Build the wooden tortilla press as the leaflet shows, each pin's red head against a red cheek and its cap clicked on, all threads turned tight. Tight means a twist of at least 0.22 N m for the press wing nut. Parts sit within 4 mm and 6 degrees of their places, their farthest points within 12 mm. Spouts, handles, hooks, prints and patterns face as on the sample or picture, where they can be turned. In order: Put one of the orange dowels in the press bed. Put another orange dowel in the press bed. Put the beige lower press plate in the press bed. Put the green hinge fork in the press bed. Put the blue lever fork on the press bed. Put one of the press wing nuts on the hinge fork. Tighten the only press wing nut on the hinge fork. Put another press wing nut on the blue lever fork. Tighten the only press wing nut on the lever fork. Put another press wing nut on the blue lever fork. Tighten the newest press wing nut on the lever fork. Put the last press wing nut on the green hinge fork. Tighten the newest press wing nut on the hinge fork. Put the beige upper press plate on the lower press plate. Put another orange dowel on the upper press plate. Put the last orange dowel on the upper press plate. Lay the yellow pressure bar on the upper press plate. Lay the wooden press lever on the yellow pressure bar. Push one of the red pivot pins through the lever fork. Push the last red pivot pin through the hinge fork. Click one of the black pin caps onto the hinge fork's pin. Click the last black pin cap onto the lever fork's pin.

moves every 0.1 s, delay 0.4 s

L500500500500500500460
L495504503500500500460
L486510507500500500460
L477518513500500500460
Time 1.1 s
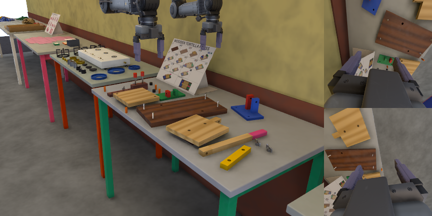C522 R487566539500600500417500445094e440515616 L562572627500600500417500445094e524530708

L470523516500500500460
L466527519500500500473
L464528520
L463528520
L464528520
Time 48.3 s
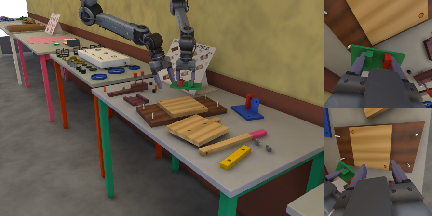C522 R505610593529596496420522444070e411529630 L532620627500600501403499526068e523525709

L515499484500517500500
L515499485500517500500
L515500485500518500500
L515500485500518500500
L515499485500518500500
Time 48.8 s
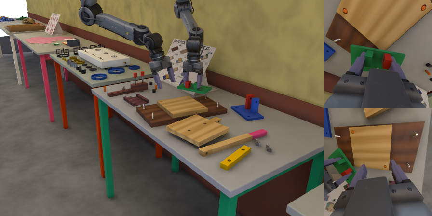C522 R505610593529596496420522444070e411529630 L540620619500600500418500558068e529528700

L516499484500518500500
L515501485500517500500
L512506488500513500500
L508510492500509500500
L504507496500505499500
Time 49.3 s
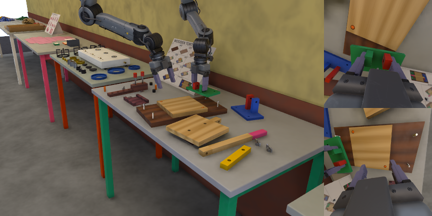C522 R505610593529596496420522444070e411529630 L548620610500600500443500582068e537530690

hold
L500500501500500500500
hold
L500500500
L499503501500500501500
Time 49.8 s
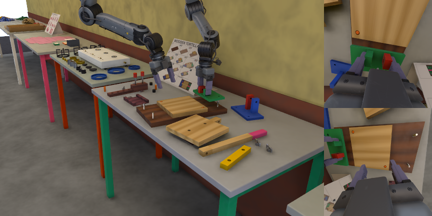C522 R505610593529596496420522444070e411529630 L553623605501600500460500592068e544529682

L499506501
L500506501500500501500
L500505500
L500504500
L500504500
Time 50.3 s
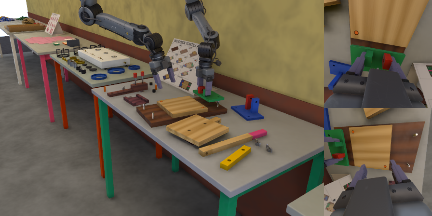C522 R505610593529596496420522444070e411529630 L553625606500600500460500592068e544529682

L500504500
L500504500
hold
hold
hold
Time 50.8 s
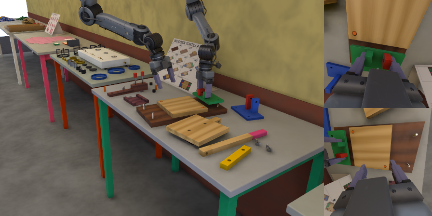C522 R505610593529596496420522444070e411529630 L553628606499600500460499592068e544529681

L501504500
L501508500
L500509500
L500509500
L500509500
L500508500
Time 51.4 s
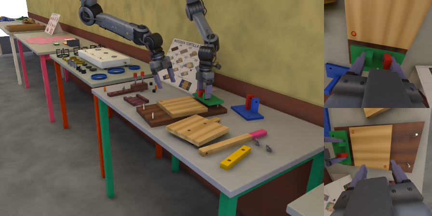C522 R505610593529596496420522444070e411529630 L553629606499600500460499592068e545529680

L500505500
L500501500
hold
hold
L500501500500500500517
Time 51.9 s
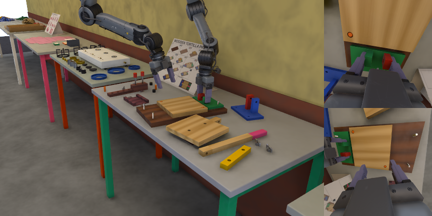C522 R505610593529596496420522444070e411529630 L553634606499600500460499592068e545529678

hold
hold
hold
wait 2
L500495499
L500486500
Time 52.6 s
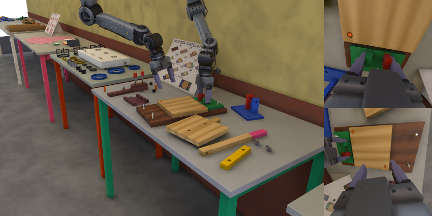C522 R505610593529596496420522444070e411529630 L553635606500600500460500592070e546529678

L500479501
L500474501
L500470499
L500468500500500501500
L500470500
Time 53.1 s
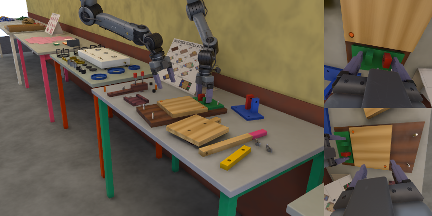C522 R505610593529596496420522444070e411529630 L553632606500600500460500592085e545529679

L500477500
L500486500
hold
hold
hold
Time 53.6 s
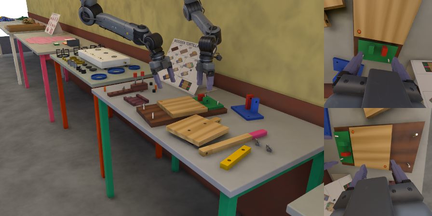C522 R505610593529596496420522444070e411529630 L553616606499600500460500592085e541530684

hold
hold
hold
L499500499
hold
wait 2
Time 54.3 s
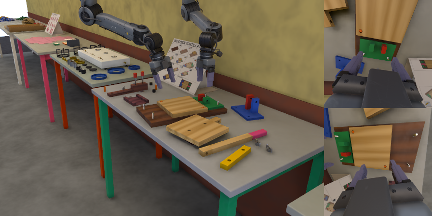C522 R505610593529596496420522444070e411529630 L553612606499600500460500592085e539530684

B500500495
B500500482
B500500465
B500500450
B500500441
B500500439
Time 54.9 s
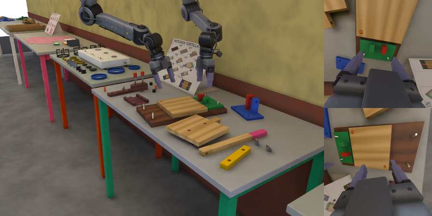C522 R505610593529596496420522445070e411529630 L552612605499600500461500592085e539530684

B500500444
B500500455
B500500470
B500500487
hold
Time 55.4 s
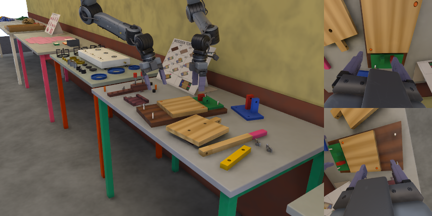C522 R492610586528596490410522462070e409529641 L542612587499600500480500598085e545530669

hold
hold
hold
L512500502500499500503
L525500503
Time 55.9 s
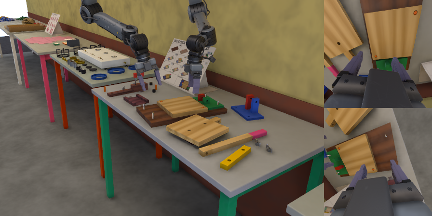C522 R488610584527596488407522469070e408529646 L537612582499600500488500599085e546530661

L538500505500498500500
L545500505500497500500
L550500506500497499500
L551500506500497499500
L551500507500497500500
